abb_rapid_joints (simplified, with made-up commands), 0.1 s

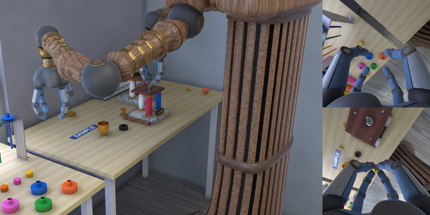R joints 31 86 -99 130 80 -85 -71, 459 -21 249, 0 1 -100, -99 16 0, 18, tips 0 -19 178, 19 0 178, 0 19 178, -19 0 178. L joints 100 78 -90 123 79 -96 112, 446 560 268, 0 0 -100, 0 -100 0, 69, tips 0 45 179, 44 0 179, 0 -44 179, -44 0 179. Torso joints 384. Base. Camera -777 1442 874, 58 -72 -37, -77 -63 2
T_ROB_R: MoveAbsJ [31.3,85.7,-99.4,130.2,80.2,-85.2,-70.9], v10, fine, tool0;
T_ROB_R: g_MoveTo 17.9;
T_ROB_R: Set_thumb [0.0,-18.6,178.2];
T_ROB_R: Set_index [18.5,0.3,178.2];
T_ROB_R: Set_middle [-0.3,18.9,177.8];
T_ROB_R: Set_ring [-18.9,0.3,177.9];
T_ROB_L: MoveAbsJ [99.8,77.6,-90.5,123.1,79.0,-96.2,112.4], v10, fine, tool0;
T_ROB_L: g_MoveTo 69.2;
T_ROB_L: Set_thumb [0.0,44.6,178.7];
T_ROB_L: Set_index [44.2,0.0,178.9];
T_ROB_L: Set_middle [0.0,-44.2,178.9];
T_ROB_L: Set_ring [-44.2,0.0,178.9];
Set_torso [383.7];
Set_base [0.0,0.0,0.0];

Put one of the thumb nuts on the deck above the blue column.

T_ROB_R: MoveAbsJ [37.7,87.3,-100.7,130.3,80.7,-83.9,-89.7], v400, fine, tool0;
T_ROB_R: g_MoveTo 3.5;
T_ROB_R: Set_thumb [0.0,-8.6,172.6];
T_ROB_R: Set_index [3.3,0.2,169.8];
T_ROB_R: Set_middle [0.0,4.6,169.5];
T_ROB_R: Set_ring [-3.6,0.4,169.4];
T_ROB_L: MoveAbsJ [99.9,77.4,-90.8,122.9,78.6,-96.1,112.3], v20, fine, tool0;
T_ROB_L: g_MoveTo 69.7;
T_ROB_L: Set_thumb [0.0,45.1,179.1];
T_ROB_L: Set_index [45.2,0.0,179.2];
T_ROB_L: Set_middle [0.0,-45.3,179.2];
T_ROB_L: Set_ring [-44.3,0.0,179.2];
Set_torso [387.0];
